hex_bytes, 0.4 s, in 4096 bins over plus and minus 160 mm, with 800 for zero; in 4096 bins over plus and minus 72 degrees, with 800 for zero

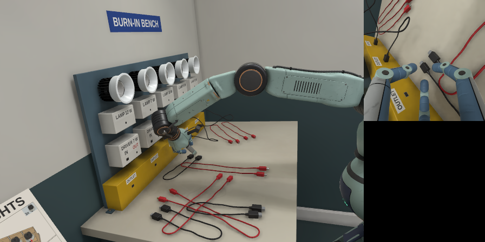R -23 434 1089, 33 70 63, -34 71 -61, 35, tips 0 -25 146, 22 13 146, -22 13 146. Base. Camera 1298, -3 27 96, 99 13 0

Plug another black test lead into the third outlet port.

7B37D28617FF7FA7F7C17800800800800800800800800800800800800
